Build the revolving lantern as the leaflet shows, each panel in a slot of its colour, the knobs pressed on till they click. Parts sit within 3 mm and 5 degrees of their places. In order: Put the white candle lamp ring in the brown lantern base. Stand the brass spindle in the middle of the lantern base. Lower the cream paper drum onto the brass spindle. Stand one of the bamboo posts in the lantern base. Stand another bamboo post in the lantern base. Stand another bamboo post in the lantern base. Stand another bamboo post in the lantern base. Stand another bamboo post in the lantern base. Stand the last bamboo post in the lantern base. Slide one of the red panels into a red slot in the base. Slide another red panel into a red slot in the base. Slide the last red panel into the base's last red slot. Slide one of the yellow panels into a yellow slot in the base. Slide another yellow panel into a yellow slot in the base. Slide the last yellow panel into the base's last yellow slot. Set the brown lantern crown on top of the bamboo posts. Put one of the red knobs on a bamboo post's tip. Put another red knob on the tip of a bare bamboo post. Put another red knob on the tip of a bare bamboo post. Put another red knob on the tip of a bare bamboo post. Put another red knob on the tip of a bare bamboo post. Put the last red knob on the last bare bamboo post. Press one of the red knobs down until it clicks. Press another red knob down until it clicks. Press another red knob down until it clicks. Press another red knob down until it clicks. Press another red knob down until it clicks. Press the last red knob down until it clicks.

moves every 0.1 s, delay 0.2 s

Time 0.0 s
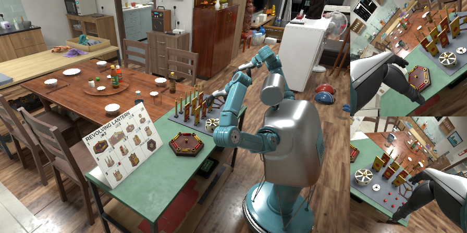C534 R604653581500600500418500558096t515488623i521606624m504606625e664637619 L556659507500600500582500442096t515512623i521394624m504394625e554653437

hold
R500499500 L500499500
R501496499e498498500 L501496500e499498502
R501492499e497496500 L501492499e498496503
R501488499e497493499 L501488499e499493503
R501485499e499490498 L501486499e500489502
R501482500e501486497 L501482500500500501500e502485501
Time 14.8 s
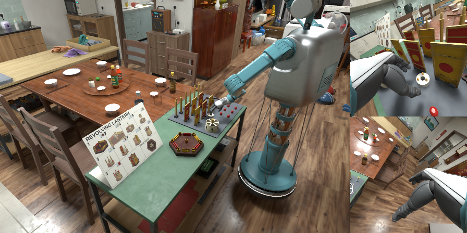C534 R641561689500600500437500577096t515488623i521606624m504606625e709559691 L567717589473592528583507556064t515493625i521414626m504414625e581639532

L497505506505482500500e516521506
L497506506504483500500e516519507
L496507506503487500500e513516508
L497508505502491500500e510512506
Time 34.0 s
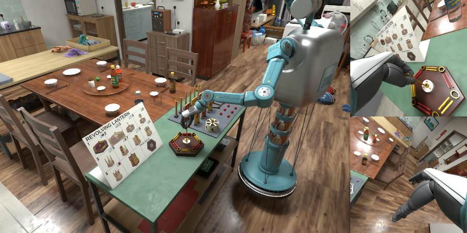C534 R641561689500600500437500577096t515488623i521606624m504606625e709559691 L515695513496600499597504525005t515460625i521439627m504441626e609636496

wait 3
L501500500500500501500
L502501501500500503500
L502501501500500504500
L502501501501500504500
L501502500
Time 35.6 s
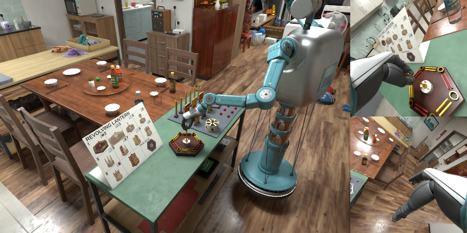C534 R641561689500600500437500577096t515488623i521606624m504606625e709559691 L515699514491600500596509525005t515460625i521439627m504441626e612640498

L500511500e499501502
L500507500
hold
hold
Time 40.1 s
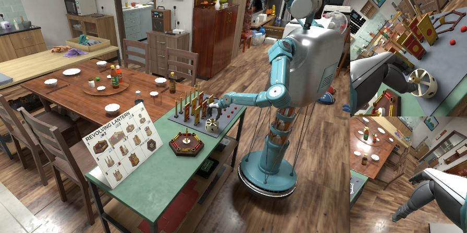C534 R641561689500600500437500577096t515488623i521606624m504606625e709559691 L560706555497600502570504429036t515479625i521428626m504428625e623631488

L500507500t501497500i500502500m500501500
L500513500t501493499i500505499m500502500
L500515500t500497500i500503500
L499512500t500497499i500503499
L500507500t500501500i500500501m500502500
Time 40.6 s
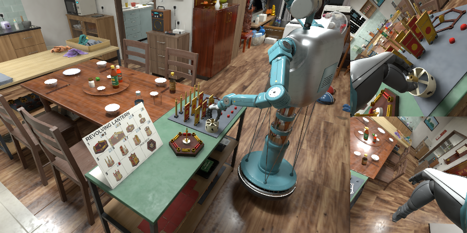C534 R641561689500600500437500577096t515488623i521606624m504606625e709559691 L560711555498600502570503429029t515474624i521431625m504429625e623633489

Lt500501500i500499500
Li500499500
hold
Lt501494500i500503500m500504500
Lt499496501i501503501m499503501
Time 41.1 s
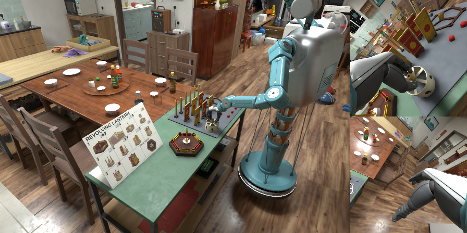C534 R641561689500600500437500577096t515488623i521606624m504606625e709559691 L560712555497600502570503429029t515475624i521431625m504431625e623634490

Lt499496501i501503501m500504501
Lt500495500i500503500m500504500
Lt501493499i500503500m500504500
Lt501493499i500503500m500504500
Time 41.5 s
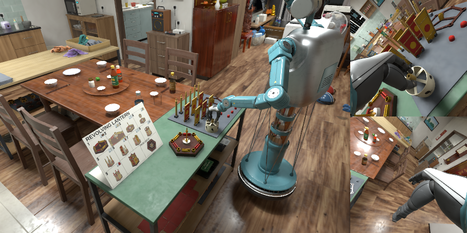C534 R641561689500600500437500577096t515488623i521606624m504606625e709559691 L560712555497600502570503429017t515468625i522435626m504437626e623634490

Lt501494499i500503500m500504500
Lt501495500i500503500m500504500
Lt500494500i500503500
Lm500504500
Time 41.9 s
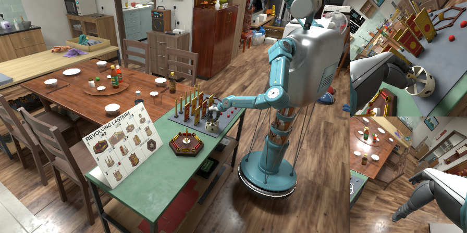C534 R641561689500600500437500577096t515488623i521606624m504606625e709559691 L560712555497600502570503429010t516463624i522438626m504440627e623634490

Lt499491498i499503500m501504500
hold
Lt498493498
L499499500t497495498
L496489497500497500500
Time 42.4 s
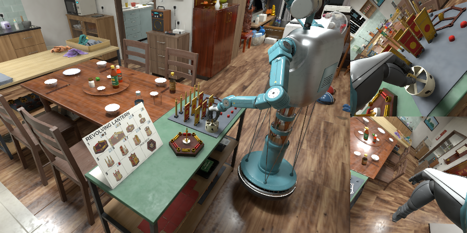C534 R641561689500600500437500577096t515488623i521606624m504606625e709559691 L560712555497600502570504429008t516462625i522438627m504440628e623634490

L492478493500494500500
L484470485500489500500
L477466479500485500500
L473466476500482500500
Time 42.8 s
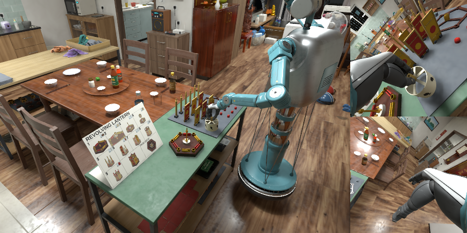C534 R641561689500600500437500577096t515488623i521606624m504606625e709559691 L556704552497600502576504435008t513463625i521439627m504440628e625632488

L471469476500482500500e508509503
L471470476500482500500e504512506
L473472475500482500500
L473472475499482501500
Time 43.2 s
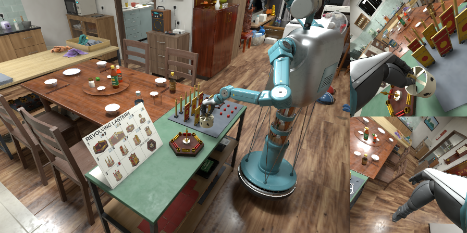C534 R641561689500600500437500577096t515488623i521606624m504606625e709559691 L543689540497600502592504460008t513463625i521439627m504440628e627634489

L472472476499482501500
L471473476500481500500
L471475476500481500500
L472480476499482500500
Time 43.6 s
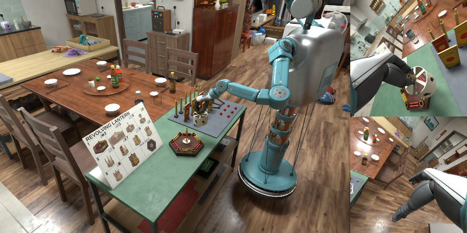C534 R641561689500600500437500577096t515488623i521606624m504606625e709559691 L533678530496600501599504483008t513463625i521439627m504440628e622634490

L473485476499482501500
L472496476499482501500
L473510477500483500500e481499508
L479528482500486500500e487504509
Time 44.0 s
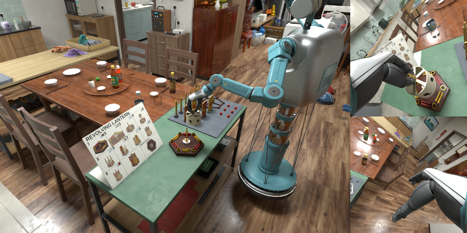C534 R641561689500600500437500577096t515488623i521606624m504606625e709559691 L520673518496600500599504513008t513463625i521439627m504440628e614633492

L486540488499491501500e493510510
L493538494499496501500e497511509
L498527499
L500514501500500500500
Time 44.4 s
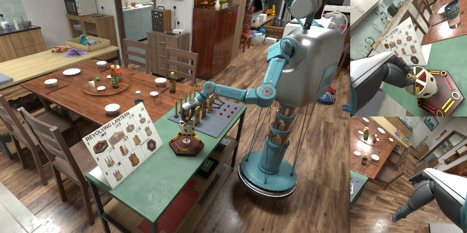C534 R641561689500600500437500577096t515488623i521606624m504606625e709559691 L515686514496600499597504525008t513463625i521439627m504440628e610636496

L501505500
hold
L501501500
hold
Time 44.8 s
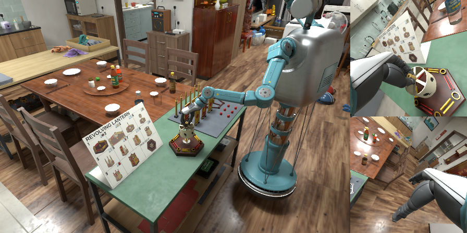C534 R641561689500600500437500577096t515488623i521606624m504606625e709559691 L515689514496600499597504525008t513463625i521439627m504440628e610637497

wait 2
L500500501499500501500
L501501501497500503500
L502501501496500503500
L502501501496500503500
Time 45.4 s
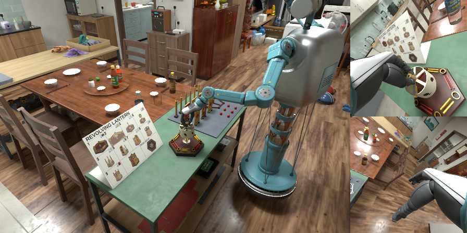C534 R641561689500600500437500577096t515488623i521606624m504606625e709559691 L515690514495600498597505525008t513463625i521439627m504440628e610638497

L500502501
L500503501
L500504500
L500505500
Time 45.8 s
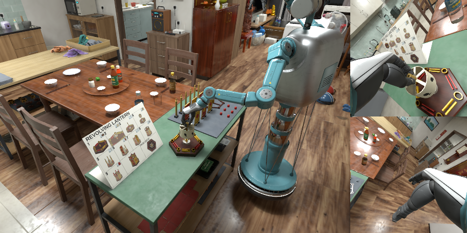C534 R641561689500600500437500577096t515488623i521606624m504606625e709559691 L515690514492599493596510525008t513463625i521439627m504440628e611639497

L500506500
L500507500
L500508500
L500509500
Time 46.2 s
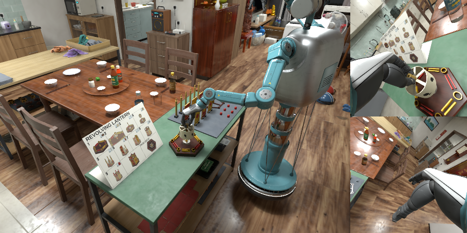C534 R641561689500600500437500577096t515488623i521606624m504606625e709559691 L515693514492599493596509525008t513463625i521439627m504440628e611640498

L500509500
L500508500
L500505500
hold
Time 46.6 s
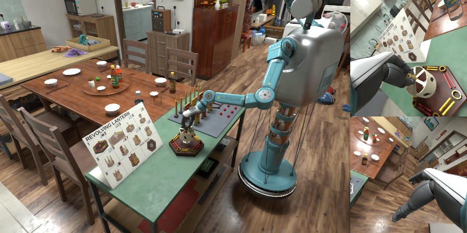C534 R641561689500600500437500577096t515488623i521606624m504606625e709559691 L515697514492599493596509525008t513463625i521439627m504440628e611641499

hold
Lt500498500i500502500m500503499
L500502500t500499500i500501500m500501500
Lt500500499i500499500m500499500
Lt500501500i500498500m500498500
Lt500502500i500497500m500498500
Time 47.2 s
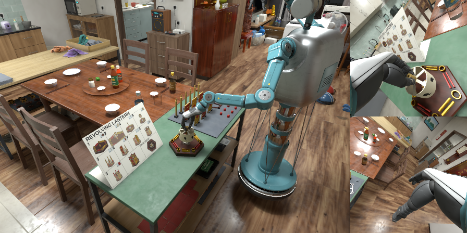C534 R641561689500600500437500577096t515488623i521606624m504606625e709559691 L515697514492599493596510524010t513464625i522438627m504439629e611641499

Lt500503500i500497500m500497500
Lt500505499i500496499m500495499
Lt501509500i500493499m500493498
Lt501512500i499491499m500491498
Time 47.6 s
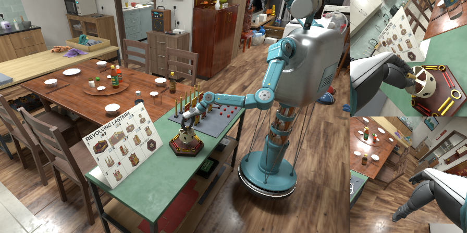C534 R641561689500600500437500577096t515488623i521606624m504606625e709559691 L515698514492599493596509525016t513467625i522435627m504436628e611641499

Lt501509500i499495499m500494498
Li500498499
hold
Lt501500500
